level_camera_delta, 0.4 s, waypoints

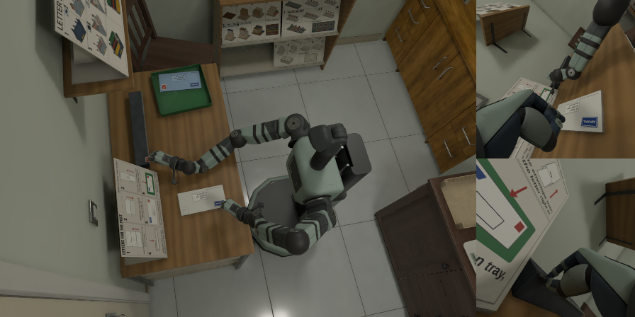R -309 1711 672, -72 65 26, -60 -76 23, 0, tips 13 33 104, 14 43 105, 5 37 55, -8 34 50. L 63 1665 434, -29 94 19, 77 35 -53, 0, tips 18 -37 67, 14 -40 105, 5 -37 62, -8 -33 56. Base. Camera 2589, 6 93 37, 100 -7 0

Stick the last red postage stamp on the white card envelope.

R493472500500500499501t501508497i502491496m500501497r500501497 L500500500t500499500i500500500m500501501r500500500 B500500500
